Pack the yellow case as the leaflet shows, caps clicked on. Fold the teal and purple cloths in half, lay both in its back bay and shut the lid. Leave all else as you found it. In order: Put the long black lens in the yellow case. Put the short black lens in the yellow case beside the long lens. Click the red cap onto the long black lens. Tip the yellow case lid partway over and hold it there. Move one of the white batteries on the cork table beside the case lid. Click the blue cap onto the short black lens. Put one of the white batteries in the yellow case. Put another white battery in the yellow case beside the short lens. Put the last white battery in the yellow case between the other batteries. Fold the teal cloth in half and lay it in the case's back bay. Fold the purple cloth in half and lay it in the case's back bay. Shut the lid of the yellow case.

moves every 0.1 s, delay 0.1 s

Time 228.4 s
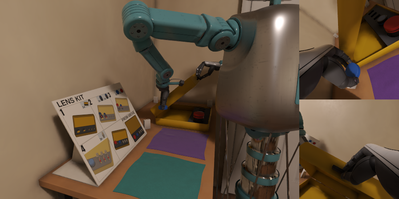C515 R570535522434574489426438528002t515530624i520547624m504548624e669554488 L514570478492600501491500400040t514480624i522425625m504424625e486479403

Lt502480495i498514497m501506498
hold
R501500501 Lm500506499
R502500502 B500500502
R503500503500501500500 Lt503478495i499515497 B500501504
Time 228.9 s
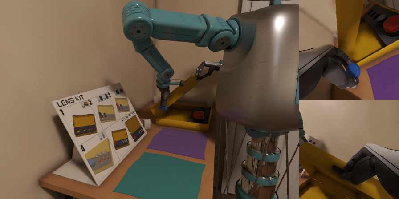C515 R570535522434574489426438528002t515530624i520547624m504548624e670554489 L514570478492600501491500400041t514480624i521425625m504424625e486479402

R504500503 Lt503475494i499517496m501508498 B499501505
R505501504499501499500 Lt503476494 B499501507
R507501505499502499500 Lt502480495i499514497m501506498 B499501508
R508500505 B499501510
R509500506500502500500 Lt502478495i499515497 B499501511
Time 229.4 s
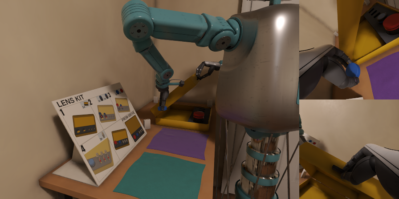C515 R570535522434574489426438528002t515530624i520547624m504548624e670554489 L513570475492600501493500400041t515480624i521425625m504424625e486479399

R510500507499503500500 Lt502475493i499517496m500507498 B499502512
R511500507499503500500 Lt503472492i499519495m500508498 B498502514
R512500508500503499500 Lt503471491i499520495m500509498 B498502515
R513500508500503499500 Lt503471492 B498502516
R514500509499503500500 B498502517
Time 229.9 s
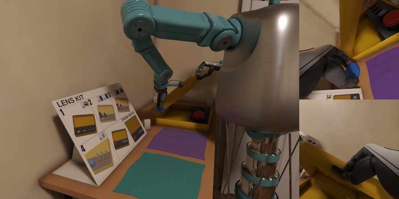C515 R570535522434574490426438528002t515530624i520547624m504548624e670555490 L510570468492600500499500400040t515480624i521425625m503424625e487479389

R515500509499504500500 Lt502474493i500518496m501508499 B498502518
R515500509499504499500 Lt502480495i500514497m501505499 B498502519
R516500510499504499500 B498503520
R517500511500504500500 B498503521
R518500511500504500500 B498503522
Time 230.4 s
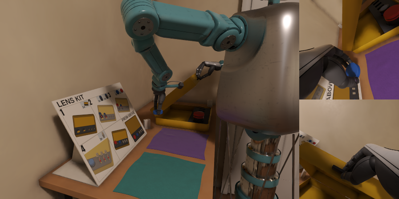C515 R570535522434574489427438528002t515530624i520547624m504548624e671555491 L506570458492600500506500400041t515480624i522425625m504424625e489479378

R518501511499504499500e512500495 B498503522
R518501511499505499500 B497503523
R518500512500505499500 Lt502479495i499515497m501507498 B497503523
R519500512500505500500 Lt502476494i499517496m501508498 B497503523
R519500512499505500500 Lt503473493i499519496m501509498 B498503524
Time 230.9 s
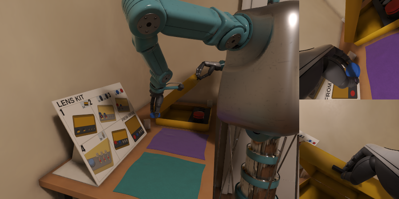C515 R570535522434574490426439528002t515530624i520547624m504548624e671555492 L503570447492600499514500401040t515480624i522425625m504424625e492479367

R519500512499505499500 Lm500508498 B498503524
R519500512499504499500 Lt502480496i498514497m500506499 B497503524
R519501512499504500500 B497503523
R519501511500505500500 B498503523
R518500511500505500500 B498503523
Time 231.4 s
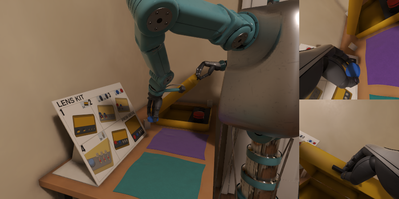C515 R570535522434574489426438528002t515530624i520547624m504548624e672554493 L500570435492600498523500403041t515480624i521425625m504424625e497479354

R518500512499505499500 B497503523
R518500512499504499500 B497503523
R517500511499504500500e512499495 B498503522
R516500510499504500500 B498502521
R516501510500504499500 B498502520
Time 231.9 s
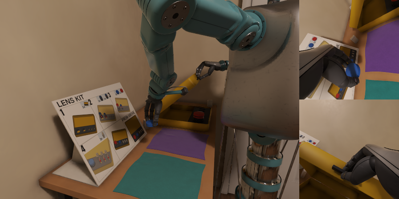C515 R570535522434574489427438528002t515530624i520547624m504548624e673554494 L499570422492600497532500405041t515480624i521425625m504424625e503479342

R516501510500504499500 B498503519
R515501510499504500500 B498503518
R513500509499503500500 B498502518
R513500508500503499500 B498502517
R512501508500503499500 B498502515
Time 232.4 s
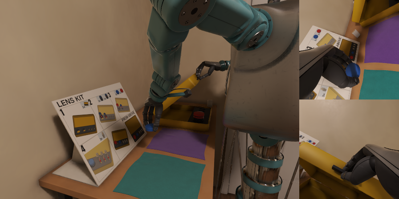C515 R570535522434574489427438528002t515530624i520547624m504548624e674552494 L498570412492600497539500408041t515480624i521425625m504424625e509479332

R511501507499503500500 B498502513
R510500507499502500500 B499501513
R509500506499502499500 B499501512
R507500505500502499500 B499501510
R506501505500502499500 B499501508
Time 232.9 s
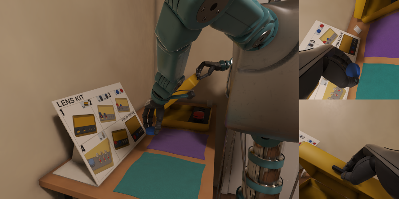C515 R570535522434574489426438528002t515530624i520547624m504548624e675551494 L499570404492600496544500410041t515480624i521425625m504424625e513479325

R505500504 B499501507
R504500504499501500500 B499501505
R503500503 B500501504
hold
R501501501
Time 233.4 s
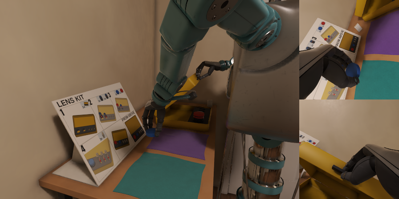C515 R570535522434574489426438528002t515530624i520547624m504548624e675550494 L499570401492600496546500411041t515480624i521425625m504424625e516479322

hold
hold
hold
R492493503499500498500
R483485507498499495500
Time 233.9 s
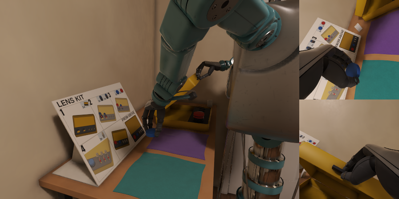C515 R570535522434574489426439528002t515530624i520547624m504548624e675550494 L499570401492600496546500411041t515480624i521425625m504424625e516479322

R474479510496499492500
R469476512496500491500
R466476513497500492500
R464478514497500492500
R463481514497500492500e449480527
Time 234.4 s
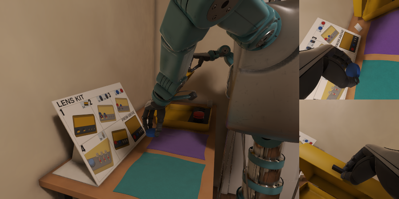C515 R555524527445582485419451531002t516531624i520548624m504548624e656545513 L499570401492600496546500411041t515480624i521425625m504424625e516479322

R462483515497500492500
R461486515497500492500
R460489515496500492500
R460491515496500492500
R460494516497500492500i499482491m500497499
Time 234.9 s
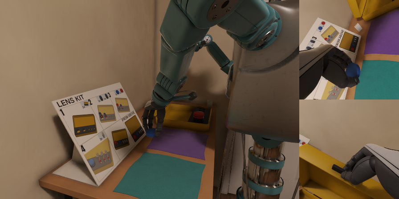C515 R535515535458588479412466533002t516532624i520549625m504549625e630532525 L499570401492600496546500411041t515480624i521425625m504424625e515479322

R459497516497500493500
R459499516497501493500
R460501515497501493500i498479489m500496499
R463503514498500493500
R471504510498500495500
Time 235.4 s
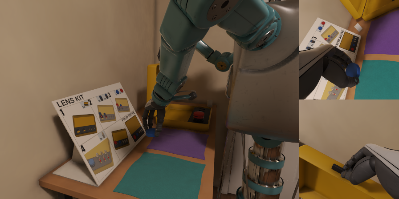C515 R514514543472592474408482535002t517533623i521550625m504549625e608515527 L499570401492600496546500411041t515480624i521425625m504424625e515479322

R479505508498500497500m501495498
R484504506499500498500
R486504505499500498500
R491503503
Rt503529487
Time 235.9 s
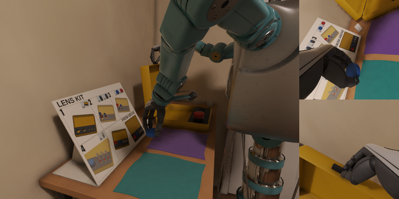C515 R504515547478593472407489535002t517533623i521550625m505550625e596500523 L499570401493600496546500411041t515480624i521425625m504424625e515479322

hold
hold
R500502500t501515495i499489495m500497499
Rt501500500i500499500m500499500
Rt500499500i500501500m500501500
Rt500499500i500501500m500502500
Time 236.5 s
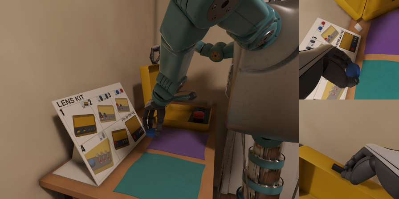C515 R504515547478593472407489535004t517532623i520552626m505550626e596501523 L499570401493600496546500411041t515480624i521425625m504424625e516479322

Rt500498500i500504501m500502500
Rt500498500i500504500m500503500
Rt499493500i500508498m500513500
Rt498492501i501515498m500515500
Rt497492502i501512499m499509500
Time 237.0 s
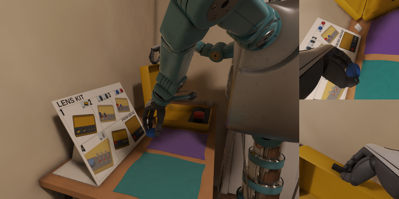C515 R504516547478593472407489535013t517530623i520555626m505559626e596501523 L499570401493600496546500411041t515480624i521425625m504424625e516479322

Rt497492502i501506500m499501500
R501496502t497492502i500499501 L504500506500501500500
R504487505i500498500 L510500516500503500500
R506478507 L517501529501506500500
R506475507t500504500 L524501540501508501500
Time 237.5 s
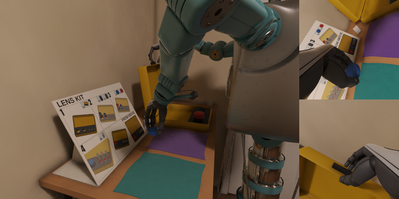C515 R505512548478593471407489535027t514521625i521564625m504564626e596499523 L502570405492600496543500410041t515480624i521425625m504424625e514481323

R504481506t501507499 L527502547501510501500
R502491503t501508499 L528503549502511501500
L529502549502510501500
Rt500503500 L531500548501510501500
L531500547501510501500e485539549
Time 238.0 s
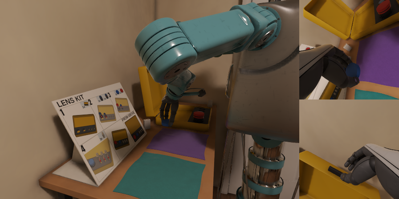C515 R506505550478593472407489535020t515529624i521563625m504563626e596494524 L517571431490600501526503404041t515480624i521425625m504424625e503502338

L530501548502510501500
L529501548502510501500t501479495i500514497
L529501548501510501500
L529501548501510501500
L530502548502510500500e504517555
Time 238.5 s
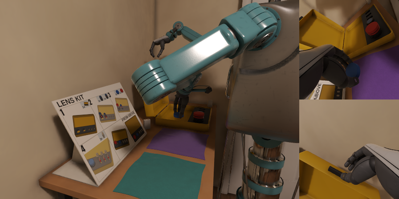C515 R506505550478593472407489535019t515530624i521563625m504563626e596494524 L533571456489599504508505400041t514480624i522425625m504424625e498522366

L530501548502510500500t502478495i499515497
L529501548502510501500t503475493i499517496m501508498
L529501548502510501500t503472492i498519495
L529501548502510501500t503471491m500509497
L529501548502510501500e517499548
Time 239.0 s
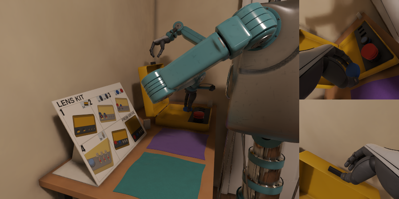C515 R506505550478593472407489535019t515530624i521563625m504563626e596494524 L550572485488599509487508401040t514480624i521425625m504424625e505530401

L529501548502510500500i499520495
L529501548502510500500
L529501548501510501500
L529501548501510501500
L529501548502511500500
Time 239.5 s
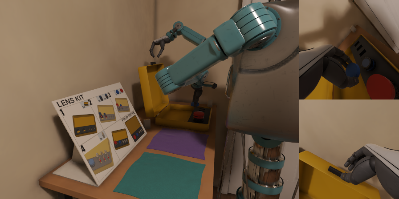C515 R506505550478593472407489535019t515530624i521563625m504563626e596494524 L566573511489599513469509405040t514480624i521425625m503424625e519527425

L526503537500508500500
L519504518497504499500e519491521
L509507496494499498500
L498509476493495498500t504475493i499518496m501508498
L493514472495495499500t503480496i499514497m501506499
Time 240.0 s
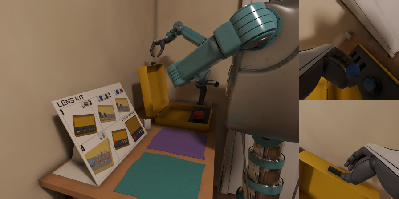C515 R507505550478593472407489535019t515530624i521563625m504563626e596494524 L574576516491599506465503406040t514480624i521425625m503424625e526524433

L495518482497497499500
L499516493
L500508499
hold
hold
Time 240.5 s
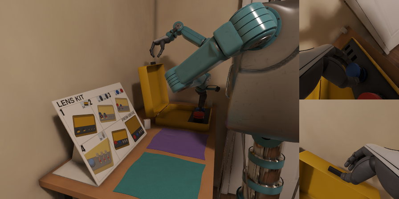C515 R506505550478593472407489535019t515530624i521563625m504563626e596494524 L573582511492600503467501405041t515480624i521425625m504424625e525528429

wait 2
L500501500500500502500
L500502500500500503500
L500502501501500504500
L500502501501500504500
L501503500500500504500
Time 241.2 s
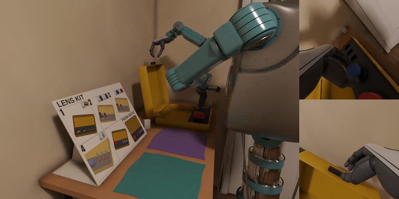C515 R506505550478593472407489535019t515530624i521563625m504563626e596494524 L573582512488599504467500406041t515480624i521425625m504424625e526528430

L500504500500500504500
L500505500
L500505500
L500505500
L500506500
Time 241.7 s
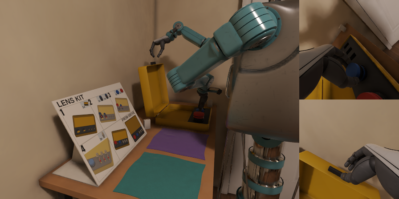C515 R506505550478593472407489535019t515530624i521563625m504563626e596494524 L573584512483599504467499406041t515480624i521425625m504424625e527528431

L501507500
L501507500
L500507500
L499509500t502478495i499515497
L499509499t503474493i499516496m501507498
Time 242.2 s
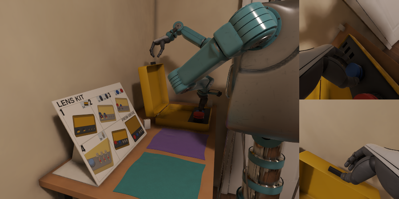C515 R506505550478593472407489535019t515530624i521563625m504563626e596494524 L573587512484599505467499406041t514481624i521426625m504425625e528530430

Lt503471492i499518496
Lt504470491m501508498
hold
hold
L499503499
L499500499t503477495i500514497m500506499
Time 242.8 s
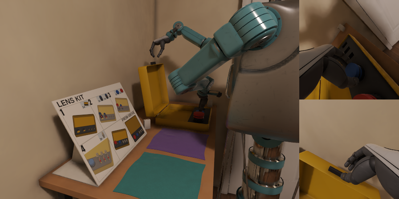C515 R506505550478593472407489535019t515530624i521563625m504563626e596494524 L573587512484599505467499406040t514480624i521426625m504425625e528530430

L499500500t501492499i500505499m500502500
Lt500501500i499500500m500500499
Lt500501500i499499500m500499500
Lt500501500i500499500m500498500
Lt500501500i500498500m500498500
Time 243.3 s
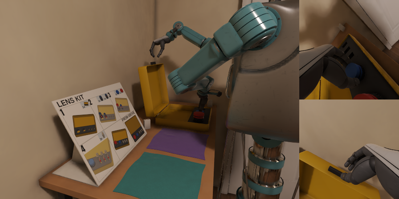C515 R506505550478593472407489535019t515530624i521563625m504563626e596494524 L573587512484599504467499406045t514483624i520424625m504423625e528530430

L499500499t500506500i500495500m500495500
Lt501505500i500495500m500496500
Li500497500m500499500
Lt501501500
L500499501t501500500
L500495501m500500501
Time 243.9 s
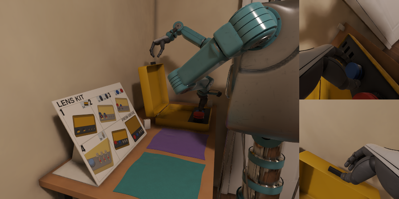C515 R506505550478593472407489535019t515530624i521563625m504563626e596494524 L573587512483599504467499406054t515488624i521419625m504419625e528530430

L500491500
L500489500
L500489500
Le497495503
L500498500
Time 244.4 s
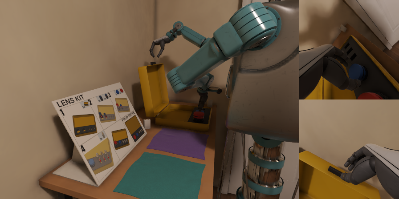C515 R506505550478593472407489535019t515530624i521563625m504563626e596494524 L573583512483599504467499406054t515488624i521419625m504419626e527528431

hold
Lt500497500i501503501m501503500
Lt500491500i501508501m501509500
Lt500488500i500512500m500513500
Lt500489500i500512500m500508500
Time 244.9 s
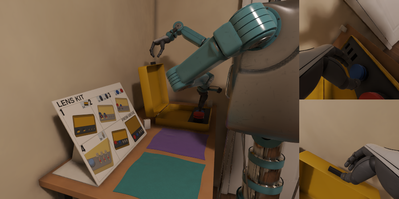C515 R506505550478593472407489535019t515530624i521563625m504563626e596494524 L573582512483599504467499406047t515485624i521422626m504423626e526527431

Lt500497500i500507500m500506500
Lt500497500
Li500503499m500502499
Lt500492498i500506498m500503498
L500501500t500499500i500501500m500501500
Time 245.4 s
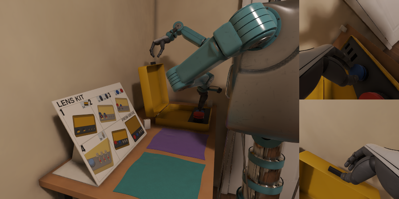C515 R506505550478593472407489535019t515530624i521563625m504563626e596494524 L573582512483599504467499406025t515474624i521435625m504434625e526527431

L500506500t499500500i500498500m500499500
L500511500t500502501i500497501m500499501
L500513500
L499516499i500497501
L498517498t501498500i500495502
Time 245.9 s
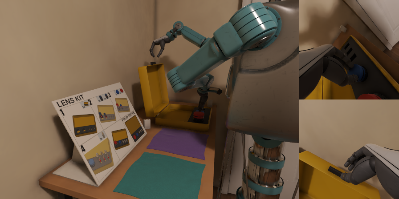C515 R507505550478593472407488535019t515530624i521563625m504563626e596494524 L573584512484599506467500406024t514475625i521437624m504434625e527528431

L498516497t501496499
Li501492503
Lt502494499i501491503
Li502490503
Lt503493499i502489503
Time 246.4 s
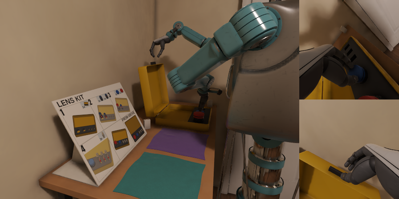C515 R507505550478593472407488535019t515530624i521563625m504563626e596494524 L574584513485599507467501406025t514476625i520438624m504434626e527529431

L497515497t503493499i502488503
L497510497t503493499i502488503
L497505497t503496499i502485503m500497500
L497500498t502504500i502479502m500491500
L498496500t501502500i501485502m500498500
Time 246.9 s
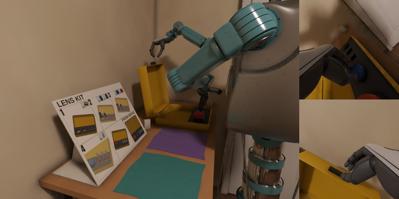C515 R506505550478593472407489535019t515530624i521563625m504563626e596494524 L573584512484599506467500406023t516471624i522434625m504433626e527529430

L499496501t499508501i500488500m500495500
R500500500 L500496500t498512500i499498498m500492499
Lt498514500m500489500
L500500500i499501499
hold
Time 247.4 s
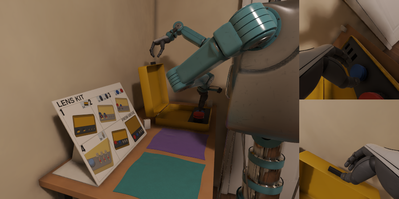C515 R506505550478593472407488535019t515530624i521563625m504563626e596494524 L573582512484599504467499406053t515486624i522417625m504420625e527528431

hold
hold
L500501500
L500505500
L500510500
L500512500
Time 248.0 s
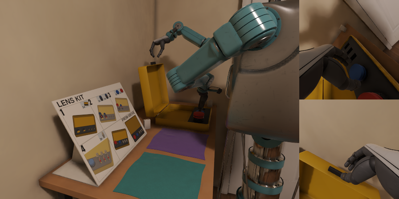C515 R506505550478593472407489535019t515530624i521563625m504563626e596494524 L573584512484599504467499406056t515489624i521418625m504418626e527528431

L500511500
L500507500
hold
hold
Lt500496500i500503500m500503500
Lt500493500i500508500m500505500
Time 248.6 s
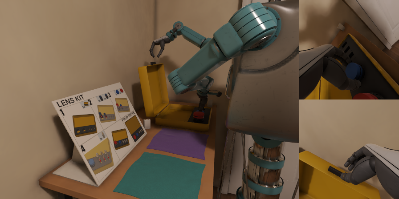C515 R506505550478593472407489535019t515530624i521563625m504563626e596494524 L573587512484599504467499406056t515489624i521418625m504418626e528530430

Li500505500m500505500
Lt500495500i500505500m500505500
Lt500501500i499500500m500506500
Lt501496499i500503499m500502499
Lt501483497i500510498m500504498
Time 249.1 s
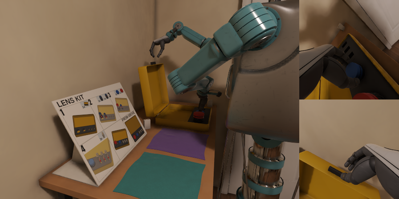C515 R506505550478593472407489535019t515530624i521563625m504563626e596494524 L573587512484599504467499406044t515483625i521424625m504424626e528530430

Lt502472493i500517496m500507497
L500499500t502471492i499518496m500509497
L500497500t502471492i499520495m500511497
L500494500
hold
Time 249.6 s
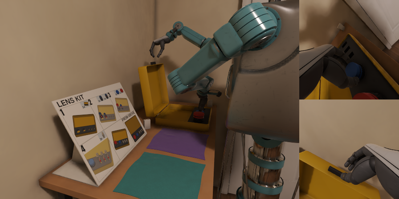C515 R506505550478593472407489535019t515530624i521563625m504563626e596494524 L573587512483599504467499406040t515480624i521425625m504425625e528530430

Lt503471492i499520496
L501499500
hold
hold
L500503500
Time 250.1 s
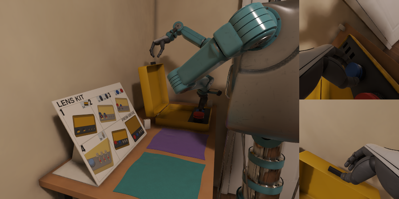C515 R506505550478593472407489535019t515530624i521563625m504563626e596494524 L573586512484599504467499406040t515480624i522426625m503425625e528529430

L500506500t502478495i499515497m501508499
L500505500t501492499i500505499m500503499
Lt500501500i500499500m500499500
Lt500501500
Lt500501500i500498500m500498500
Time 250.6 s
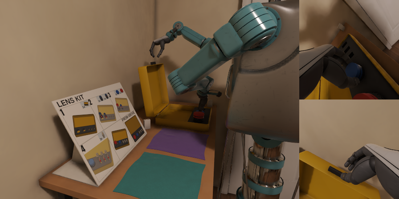C515 R506505550478593472407489535019t515530624i521563625m504563626e596494524 L573587512484599504467499406043t514483624i522424625m503424625e528530430

Lt500501500i500498500m500498500
Lt501506500i500494500m500494500
Lt501508500m500494500
Lt501505500i499496500
hold
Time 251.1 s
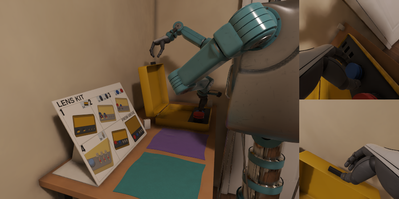C515 R506505550478593472407489535019t515530624i521563625m504563626e596494524 L573587512484599504467499406056t515489624i522418625m503418625e528530430

L500498500m501500500
L500489500t500499500e495493503
L499478499
L497467493
L494461485
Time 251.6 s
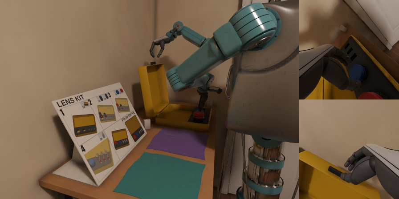C515 R506505550478593472407489535019t515530624i521563625m504563626e596494524 L572579511483599504467499406057t515489624i521418625m504417625e525526431

L490466473
L486475462
L483486455e470496470
L483495454e473498466
L486500462e480501470
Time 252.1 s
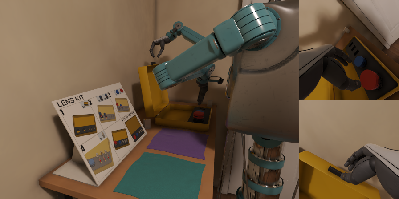C515 R506505550478593472407489535019t515530624i521563625m504563626e596494524 L565567491484599505467499406057t515489624i521418625m504417625e510523418

L490502473e487501478
L495502486
hold
hold
L500500500
B500500499
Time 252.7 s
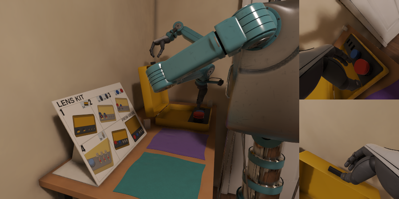C515 R506505550478593472407489535019t515530624i521563625m504563626e596494524 L562567484483599504467499406057t515489624i521418625m504417625e506524412

B500497491
B499491477
B498484461
B498479447
B498476438
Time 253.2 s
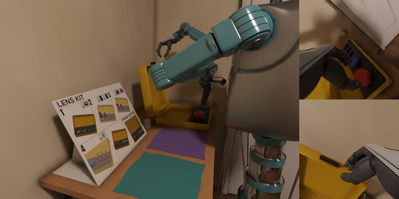C515 R527505565475593474412489545018t515530624i521563625m504563626e614494530 L575567493484599506457499410057t515489624i521418625m504417625e511524428

B497475434
B497475435
B497477441
B498481450
B498486463
